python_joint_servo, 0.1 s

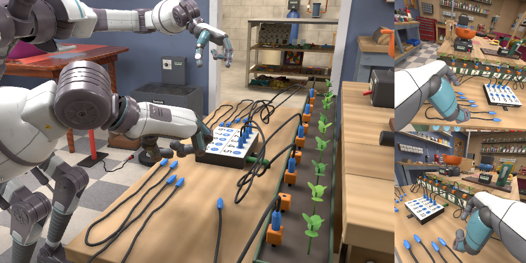R joints 76 48 -22 95 84 -68 5, 817 -273 104, -4 48 -87, 90 39 18, 16, tips 24 32 134, 26 83 135, 9 54 93. L joints 93 82 -52 126 69 -48 80, 692 286 192, 18 -62 -76, -96 -28 0, 50, tips 21 -9 153, 21 -106 154, 8 -54 93. Torso joints 283. Base. Camera 1084 -857 409, -35 86 -37, 93 37 0
right.servo_j([1.328, 0.831, -0.386, 1.656, 1.462, -1.181, 0.082])
right.gripper.move(0.016)
right.move_thumb(0.024, 0.032, 0.134)
right.move_index(0.026, 0.083, 0.135)
right.move_middle(0.009, 0.054, 0.093)
left.servo_j([1.623, 1.427, -0.910, 2.208, 1.207, -0.831, 1.404])
left.gripper.move(0.050)
left.move_thumb(0.021, -0.009, 0.153)
left.move_index(0.021, -0.106, 0.154)
left.move_middle(0.008, -0.054, 0.093)
torso.move(0.283)
base.move(0.000, 0.000, 0.000)

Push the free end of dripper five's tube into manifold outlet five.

right.servo_j([1.280, 0.831, -0.371, 1.611, 1.509, -1.190, 0.145])
right.move_thumb(0.025, 0.032, 0.133)
right.move_index(0.025, 0.084, 0.136)
left.servo_j([1.623, 1.426, -0.910, 2.207, 1.206, -0.832, 1.404])
left.move_thumb(0.022, -0.010, 0.153)
